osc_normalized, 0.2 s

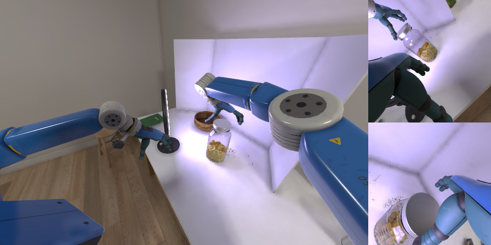R 684 -29 1004, 2 1 -100, 22 -97 0, 96, tips 15 -33 110, 21 126 111, 4 126 112. L 456 231 961, 0 0 -100, -65 76 0, 96, tips 15 12 123, 21 -106 124, 4 -106 125. Base. Camera 141 26 1343, 81 22 -55, 26 -97 0

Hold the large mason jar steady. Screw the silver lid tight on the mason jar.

[-0.039, 0.001, 0.116, 0.030, -0.162, -0.007, -1.00, 0.002, -0.001, -0.006, 0.000, -0.006, 0.000, 0.000, -0.006, -0.003, 0.000, 0.000, 0.000, 0.000, 0.000, 0.000, -1.00, 0.000, 0.000, 0.000, 0.000, 0.000, 0.000, 0.000, 0.000, 0.000, 0.000, 0.000, 0.000]
